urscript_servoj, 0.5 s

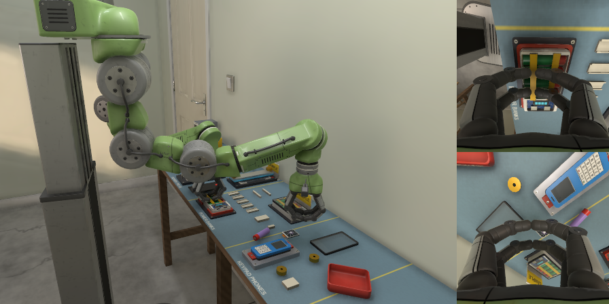R joints 9 1 60 47 127 138 -33, 545 -274 90, 0 0 -100, -88 48 0, 0, tips 18 -9 130, 18 4 130, -18 6 130, -18 -7 130. L joints -32 -31 46 96 123 144 -16, 327 43 27, 0 0 -100, 99 16 0, 4, tips 18 10 130, 18 -10 130, -18 -9 131, -18 11 131. Torso joints 733. Base. Camera 115 -1043 580, 24 92 -32, 97 -26 0
servoj([0.1615, 0.0179, 1.0552, 0.8119, 2.2251, 2.4075, -0.5813]) # right
rq_move(255) # right
set_thumb([0.018, -0.009, 0.130]) # right
set_index([0.018, 0.004, 0.130]) # right
set_middle([-0.018, 0.006, 0.130]) # right
set_ring([-0.018, -0.007, 0.130]) # right
servoj([-0.5606, -0.5427, 0.8071, 1.6749, 2.1453, 2.5176, -0.2746]) # left
rq_move(246) # left
set_thumb([0.018, 0.010, 0.130]) # left
set_index([0.018, -0.010, 0.130]) # left
set_middle([-0.018, -0.009, 0.131]) # left
set_ring([-0.018, 0.011, 0.131]) # left
set_torso([0.733])
set_base([0.000, 0.000, 0.0000])

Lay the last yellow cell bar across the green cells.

set_thumb([0.018, -0.006, 0.129]) # right
set_index([0.018, 0.002, 0.128]) # right
set_middle([-0.018, 0.003, 0.128]) # right
set_ring([-0.018, -0.004, 0.129]) # right
servoj([-0.5605, -0.5405, 0.7945, 1.6800, 2.1551, 2.5054, -0.2646]) # left
rq_move(255) # left
set_thumb([0.018, 0.006, 0.128]) # left
set_index([0.018, -0.003, 0.126]) # left
set_middle([-0.018, 0.000, 0.126]) # left
set_ring([-0.018, 0.002, 0.126]) # left
set_base([0.000, 0.000, 0.0001])
